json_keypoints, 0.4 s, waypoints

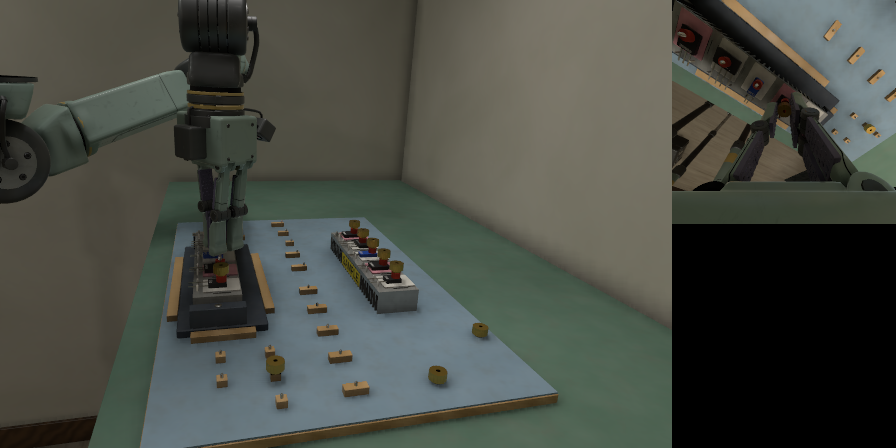R 437 -258 99, 0 1 -100, 25 -97 -1, 16. Base. Camera 214 -783 292, 58 76 -29, 80 -60 5
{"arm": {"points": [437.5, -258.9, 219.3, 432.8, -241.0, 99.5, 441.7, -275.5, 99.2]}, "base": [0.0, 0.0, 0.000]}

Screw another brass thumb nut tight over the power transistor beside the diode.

{"arm": {"points": [437.3, -259.6, 211.3, 433.2, -244.3, 91.4, 440.7, -274.4, 91.3]}, "base": [-0.5, 0.1, 0.000]}
